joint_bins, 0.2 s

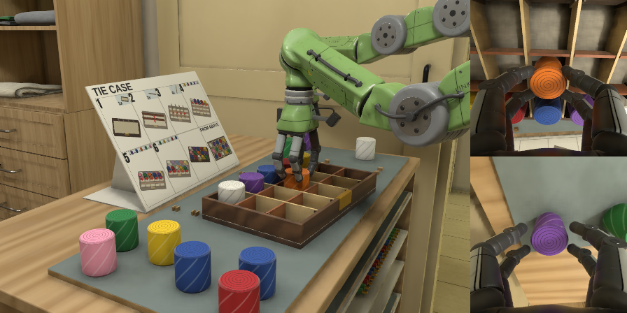R joints 23 54 8 26 147 105 40, 646 -434 71, 2 0 -100, 10 99 0, 57, tips 18 -36 147, 18 37 146, -18 36 147, -18 -36 146. L joints -24 -5 52 65 121 146 50, 474 18 88, 0 0 -100, 10 100 0, 33, tips 19 23 146, 18 -26 146, -18 -26 146, -18 24 146. Torso joints 810. Base. Camera 110 889 386, 49 -83 -27, -86 -51 0

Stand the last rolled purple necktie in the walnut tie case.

128 127 129 129 128 128 128 116 128 128 128 128 128 128 128 128 128 128 128 128 128 128 125 130 130 125 130 37 128 132 130 128 123 131 128 123 132 128 133 131 128 128 128 128
